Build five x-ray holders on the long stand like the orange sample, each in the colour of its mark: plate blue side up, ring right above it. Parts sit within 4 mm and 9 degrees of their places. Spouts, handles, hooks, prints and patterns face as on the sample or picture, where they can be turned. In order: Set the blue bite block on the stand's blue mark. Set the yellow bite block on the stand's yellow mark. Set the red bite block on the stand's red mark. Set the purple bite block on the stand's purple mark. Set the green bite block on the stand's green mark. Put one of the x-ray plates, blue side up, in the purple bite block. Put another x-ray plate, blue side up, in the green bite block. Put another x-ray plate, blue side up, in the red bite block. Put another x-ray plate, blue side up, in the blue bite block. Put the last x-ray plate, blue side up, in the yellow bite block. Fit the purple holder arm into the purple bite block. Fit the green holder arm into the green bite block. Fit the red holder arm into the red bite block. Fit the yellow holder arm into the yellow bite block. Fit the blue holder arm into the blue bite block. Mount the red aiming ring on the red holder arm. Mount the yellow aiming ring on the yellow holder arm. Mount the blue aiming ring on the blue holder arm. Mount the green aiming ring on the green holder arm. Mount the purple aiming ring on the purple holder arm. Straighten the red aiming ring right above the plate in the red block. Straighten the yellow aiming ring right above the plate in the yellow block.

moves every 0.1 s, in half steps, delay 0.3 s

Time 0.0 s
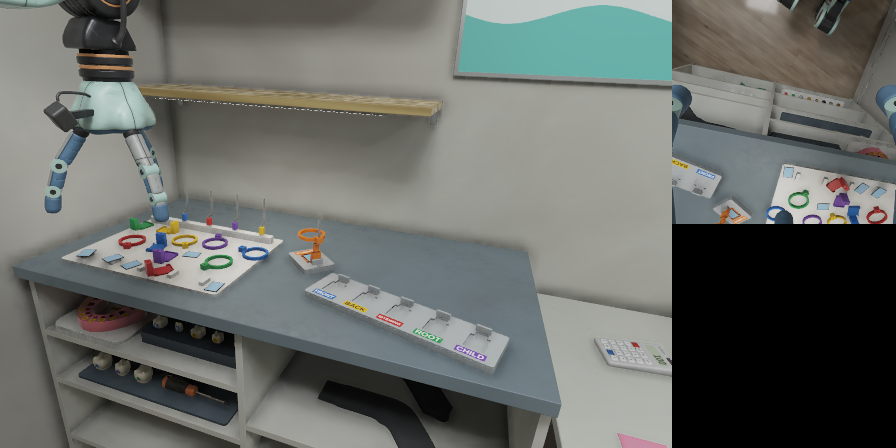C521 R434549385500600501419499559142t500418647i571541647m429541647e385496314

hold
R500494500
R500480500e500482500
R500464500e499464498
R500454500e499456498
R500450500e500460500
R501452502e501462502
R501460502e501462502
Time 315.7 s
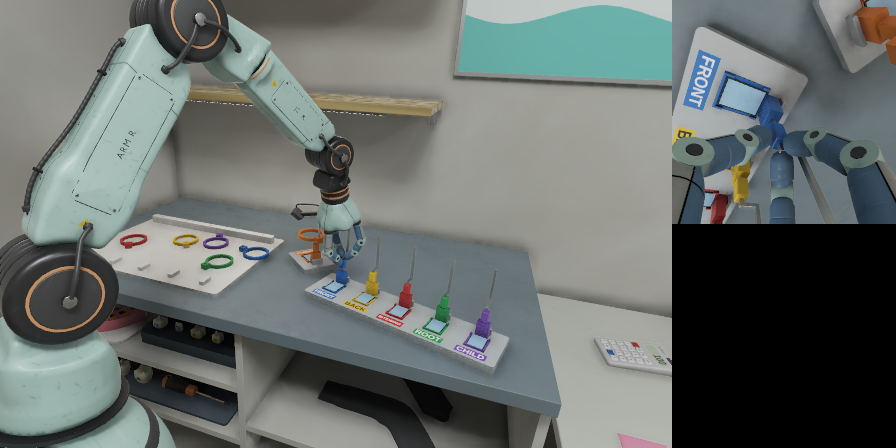C521 R511606469516596521560473575009t500481647i509504643m492503642e450495408

hold
hold
R500510500i496498498m503500499
R500502500i500499500m501500500
R500498500t500498500i502501500m498501500
R500496500t500497500i503502500m497502500
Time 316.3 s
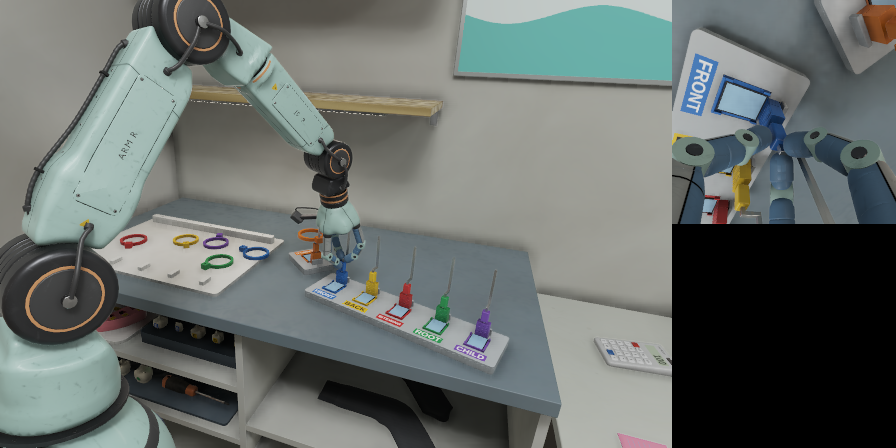C521 R511607469517596521560474575009t500481647i509504643m491503642e450495408

R500494500
Ri505503501m497502501
Ri506504502m495504503
Ri506505503m494505504
Rm495505504
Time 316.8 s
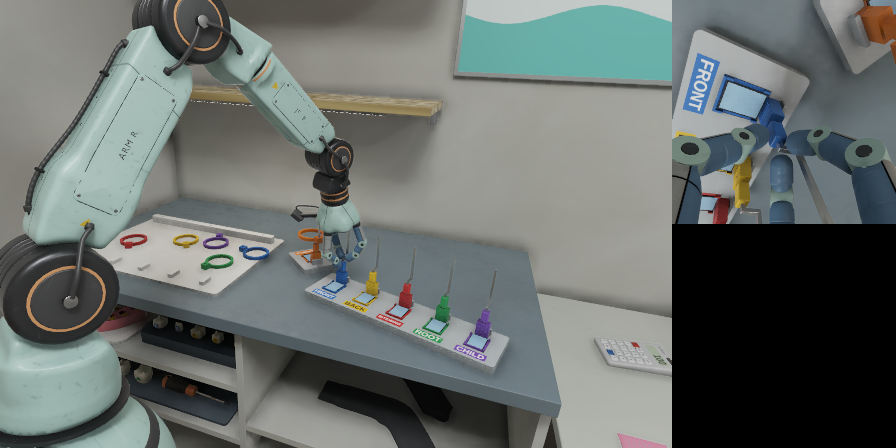C521 R511606469516597520561474575015t500478647i512505643m489504642e450495408

Ri503503502m496503503
R499498498m498502501
R489490483
R473480470500502500500m499501500
R448478467501508502500
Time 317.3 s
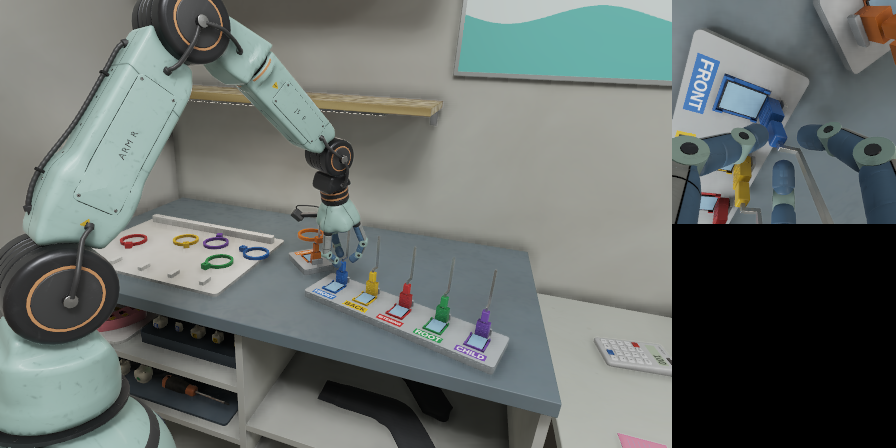C521 R511606469516597520561474575026t500478647i518511646m482510647e450495408

R424482475501514504500
R410492501498520508500
R401500524498524508500
R400504534498526508500
R397506536499526510500
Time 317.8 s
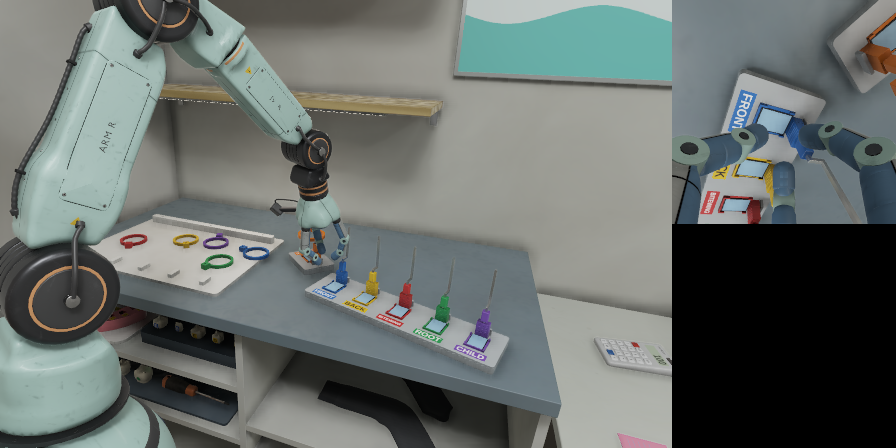C521 R495602464515597519569476569027t500478647i519511647m481511646e440488401

R398506538499526510500
R398506538498528508500
R400506537500528507500
R401506535500526507500
R399506535499526510500
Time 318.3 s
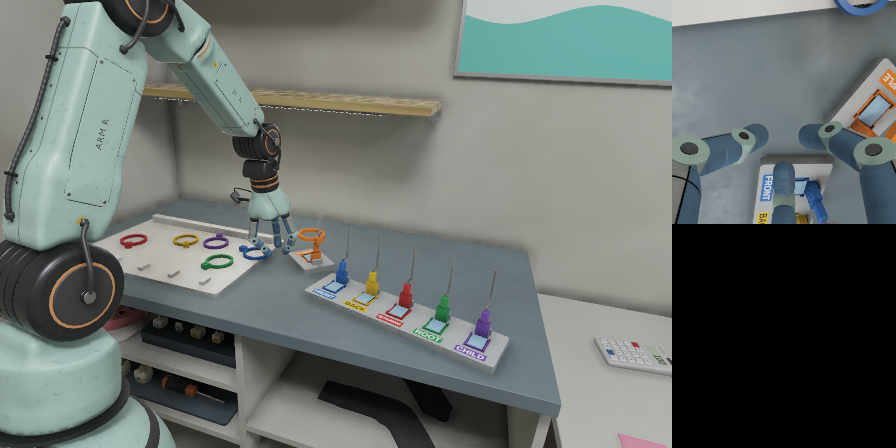C521 R466603473512598514585483549027t500478647i519511647m481511646e432487402

R397506536499528510500
R401506535500528507500
R400506537499528506500
R399506535497528507500
R401506535498526508500
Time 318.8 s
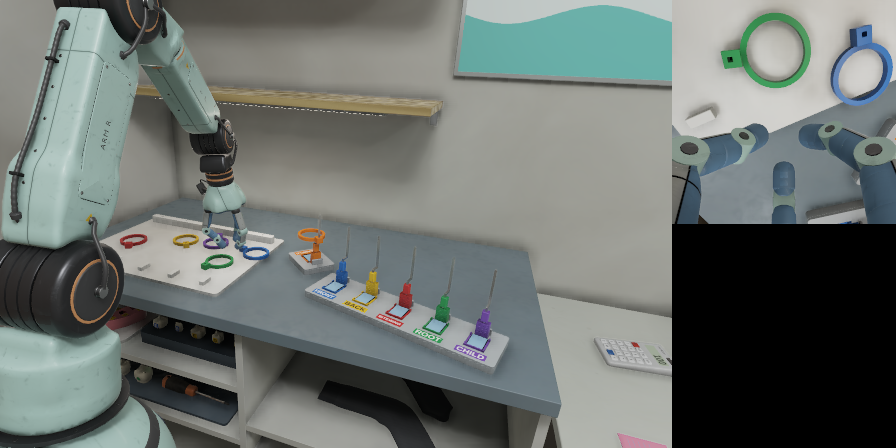C521 R438605483509599510596489526027t500478647i519511647m481511646e426489408

R400506537498526508500
R400506537497528507500
R400506537499528506500
R399506535499528506500
R400506534497526507500
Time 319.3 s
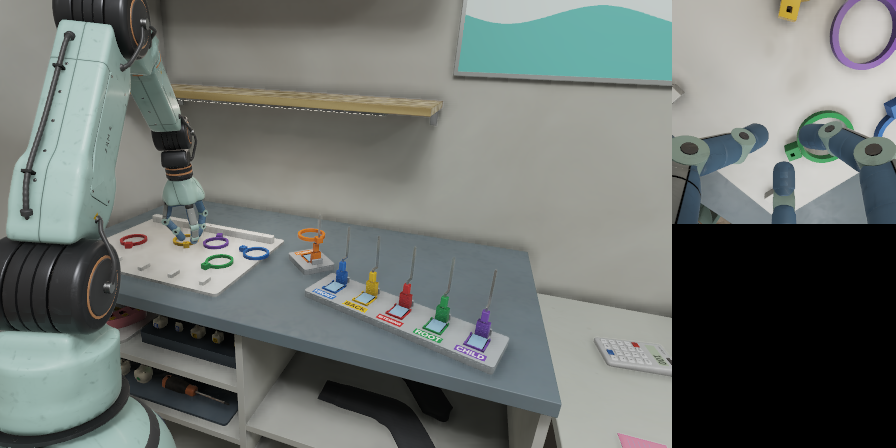C521 R413606491506600506600494503027t500478647i519511647m481511646e420493416

R401506535497526507500
R402506537498528504500
R405508533498526504500
R414514530498520504500
R433522525499514503500
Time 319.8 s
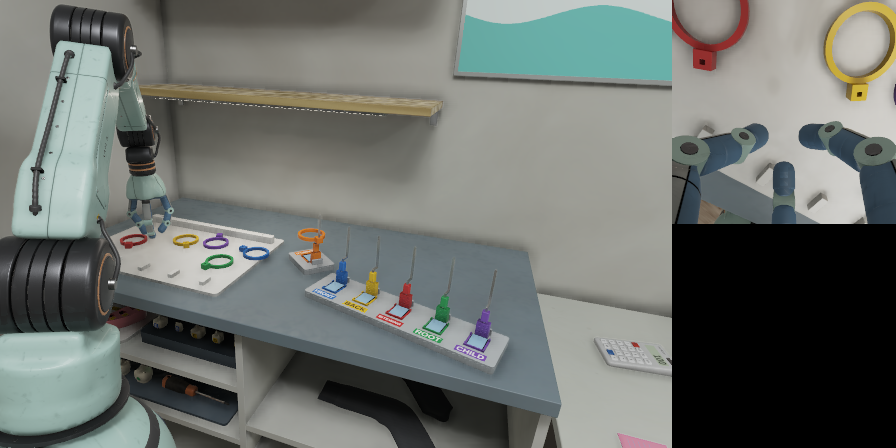C521 R382608502502600501597498474027t500478647i519511647m481511646e407504429

R459530515
R481532508501502502500
R495518503
R500506500
hold
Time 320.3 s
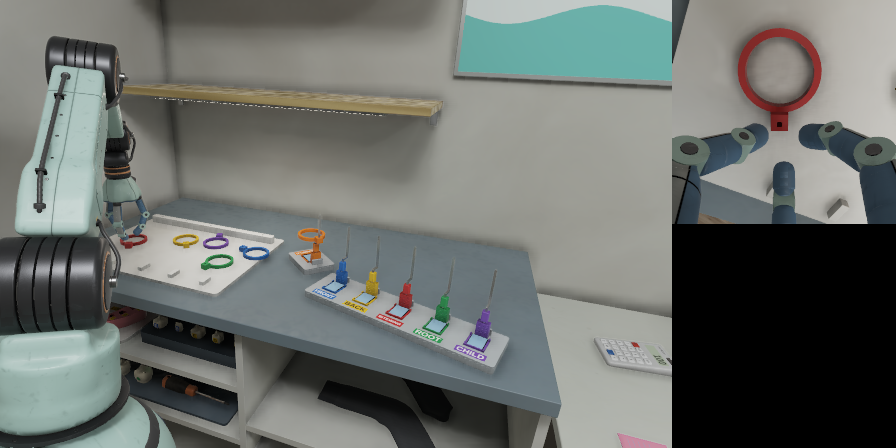C521 R367613507501600500593499464027t500478647i519511647m481511646e399512436

hold
R499510498
R498520497500502500500
R498522497
R501520497
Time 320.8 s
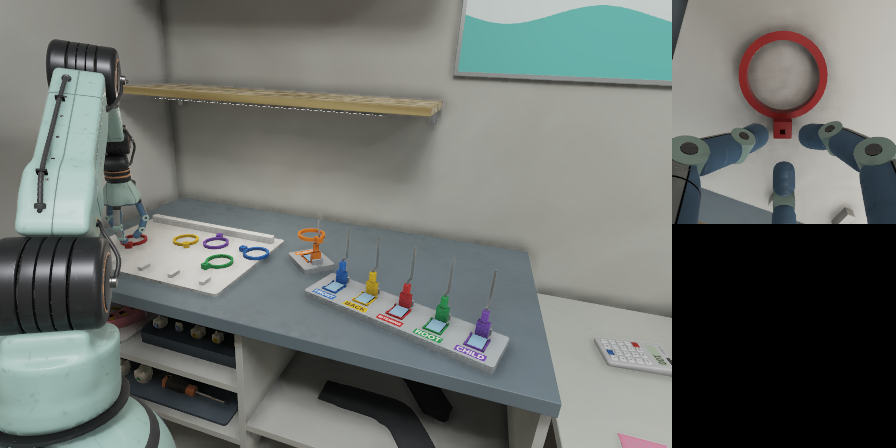C521 R366616507500600500593500464027t500478647i519511647m481511646e398514437

R502514499
R500508500
hold
hold
hold
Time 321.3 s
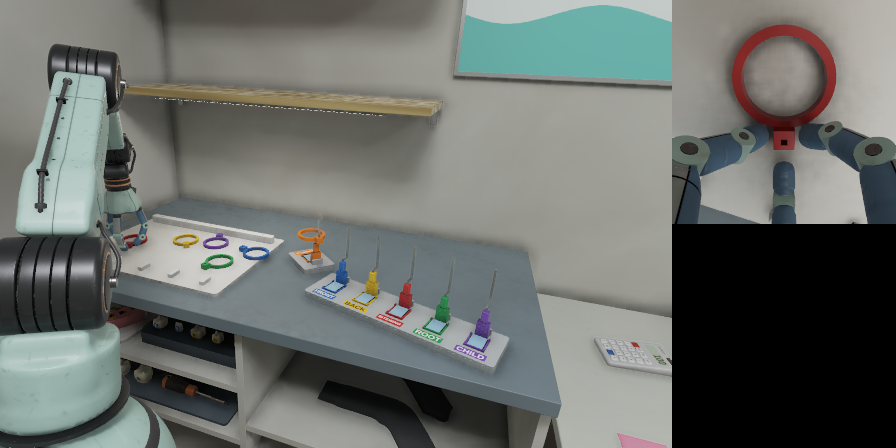C521 R366620506500600500593500463027t500478647i519511647m481511646e398515438

Rt500505500i496497500m504498500
hold
Rt500505500i495497500m504498500
Rt500505500i495498500m504497500
Rt500501500i499500500m504497500
Rm504497500
Rm505498500
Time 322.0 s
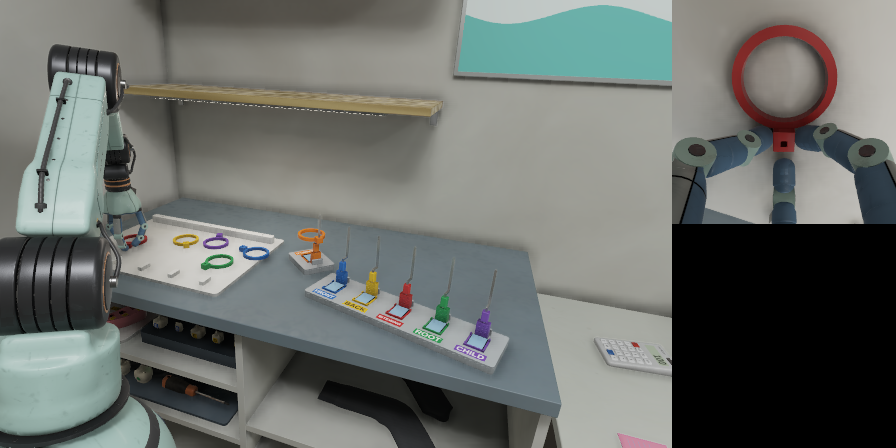C521 R366620506500600500593500463018t500483647i515509647m485509647e398515438

Rm505498500
Rm505498500
Rm505497500
Rm505497500
Rt500505498i494496497m505497497
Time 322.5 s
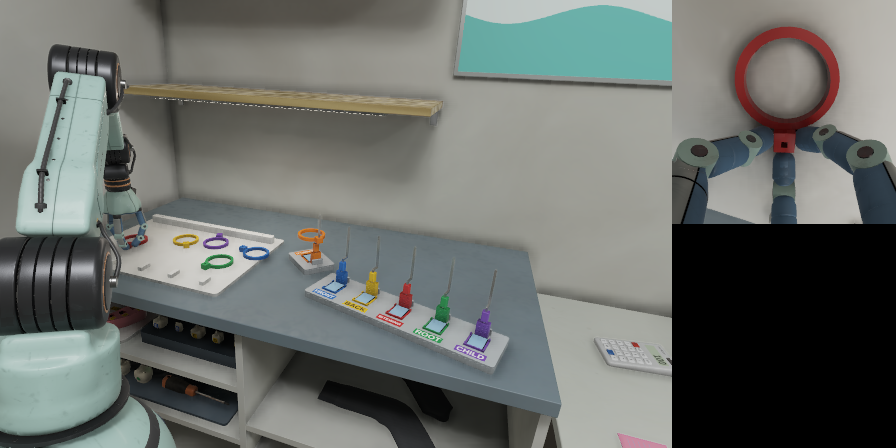C521 R366620506500600500593500463014t500483647i515509647m490506647e398515438

Rt500509496i489493494m507495494
Rt500510495i488493493m507495493
Rt500509496i489493494m507496495
Ri490493495
Ri491492495
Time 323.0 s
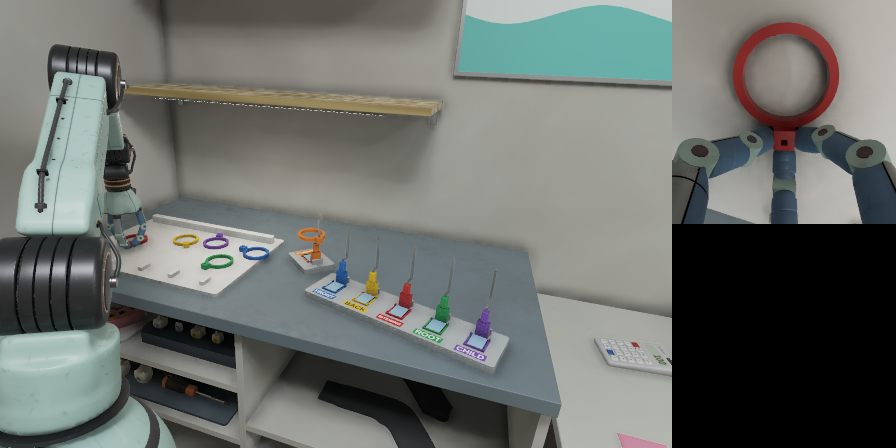C521 R366620506500600500593500463008t500484646i513508646m495503646e398515438

hold
hold
R503478501
R509454499500498500500
R526440493500490500500
R550436484498482501500
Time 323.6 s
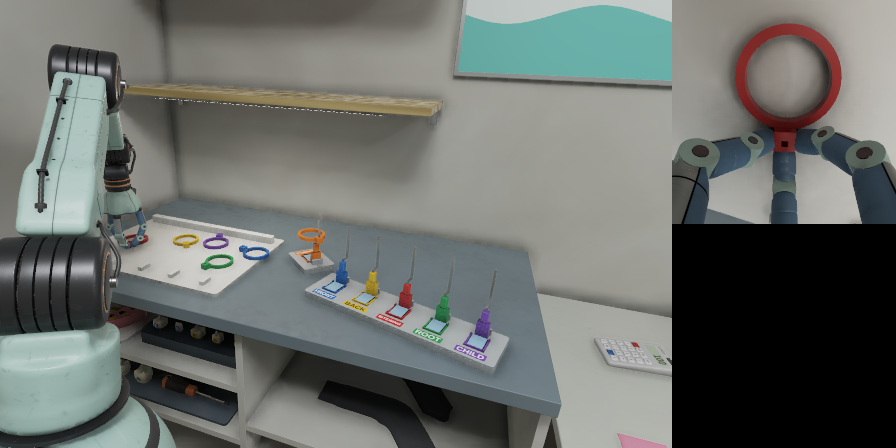C521 R366620506500600500593500463008t500485646i513509646m495503645e398514437

R572452479498472501500
R586472475498466501500
R591482472498464501500t500509496i491491494
R594484472498464501500
R596484471497464499500
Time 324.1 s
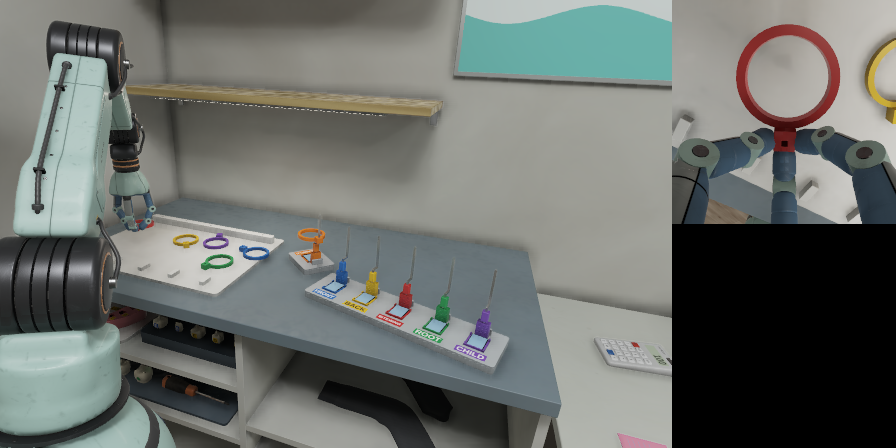C521 R379606503500600500598500479008t500485646i513509646m495503645e407504429

R594484472497464499500t500510495i489490493m509495494
R590484473498464501500t500511494i488489492m510494493
R592482473498462501500t500512494i487488492
R592484473498464501500
R592484473498464501500
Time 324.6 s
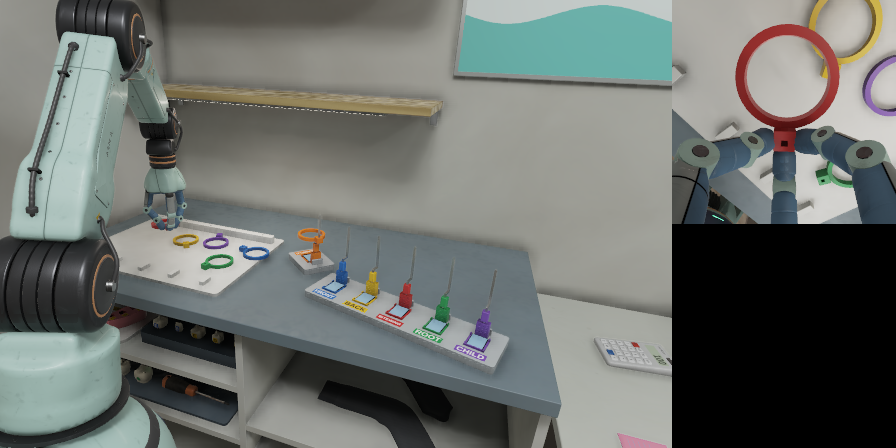C521 R405601495499600499599501514007t500485646i513508646m496503645e419496420

R594484472498464501500
R591484472498464501500
R591484472498464501500
R592484473498464501500
R592484473500462500500
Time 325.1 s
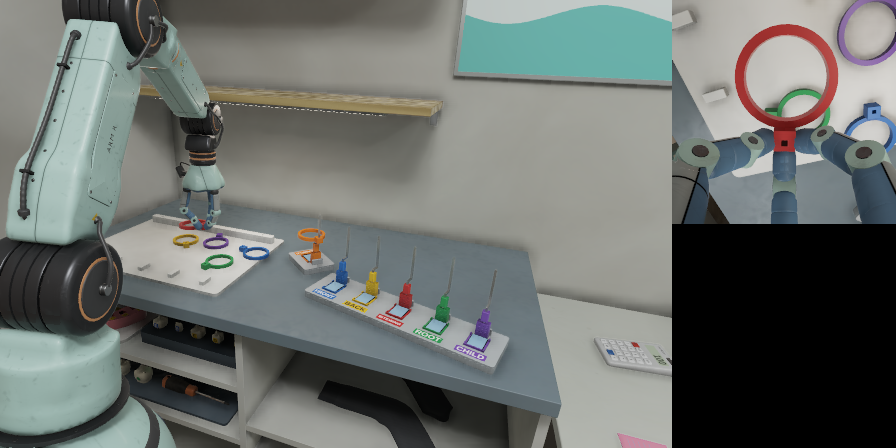C521 R431597488497600498588503547007t500485646i513508646m496503645e427492413

R590484473500464500500
R592484473498464501500
R592484473498464501500
R592484473498464501500
R592484473498464501500
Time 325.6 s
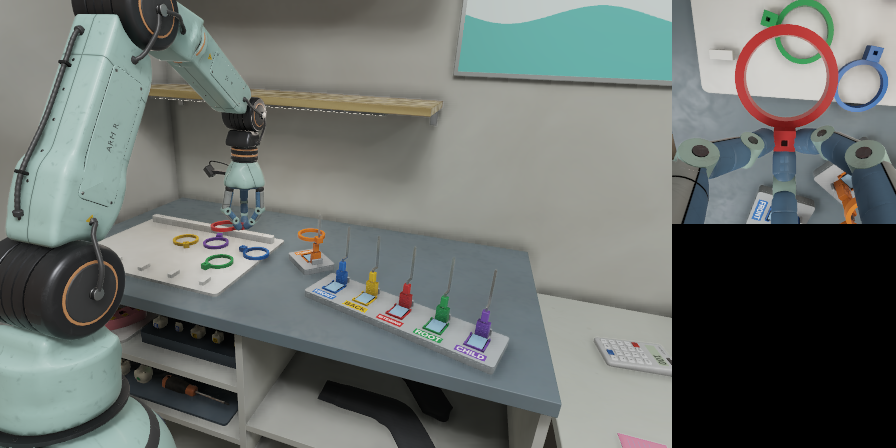C521 R454593481497600497570504572007t500485646i513508646m496503645e432490409

R592484473499464503500i487487491m509495494
R592484473499462503500
R592486473500462500500
R591486472500464500500
R591484472499464503500
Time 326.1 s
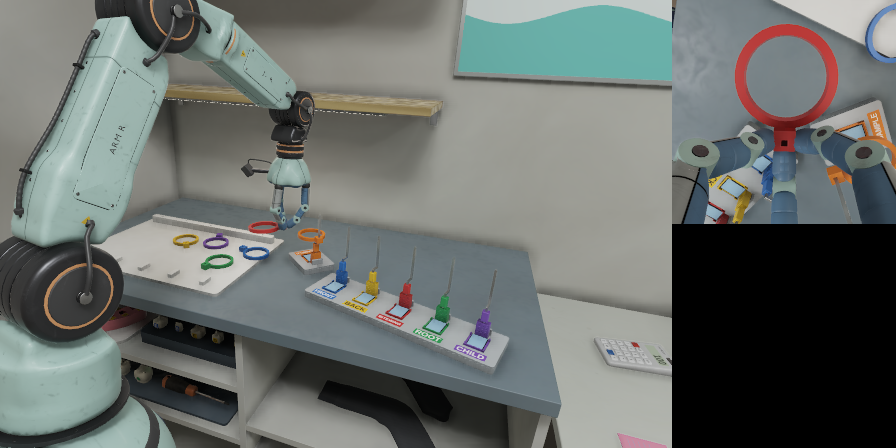C521 R483587472496600495537506593007t500485646i513508646m496503645e442492409

R592484473499464503500
R592484473501464502500
R594484472501464502500m508495495
R592484473499464503500
R594486472499464503500
